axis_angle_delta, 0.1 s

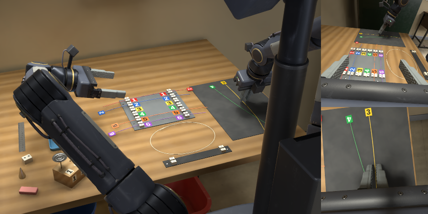R 530 -277 30, 41 -1 -91, -2 -100 0, 8. L 571 141 140, 0 -95 -31, -100 0 1, 110. Base. Camera -548 407 807, 79 -29 -55, -35 -94 -1

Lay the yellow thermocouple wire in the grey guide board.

right position: 0.0 0.0 -1.3; rotation: 0.05 1.00 0.00 1.6; gripper: 0.9
left position: 0.0 0.0 0.0
base: 0.0 0.0 0.0
